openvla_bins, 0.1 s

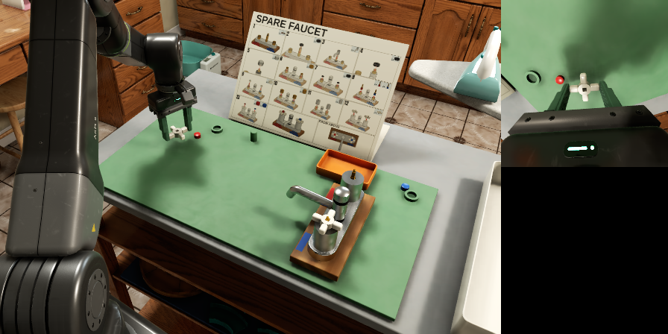R -191 -95 1109, 0 75 66, -78 42 -47, 57. Base. Camera 715, 0 -75 -66

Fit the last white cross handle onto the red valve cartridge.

143 130 118 128 125 126 109 128 128 128
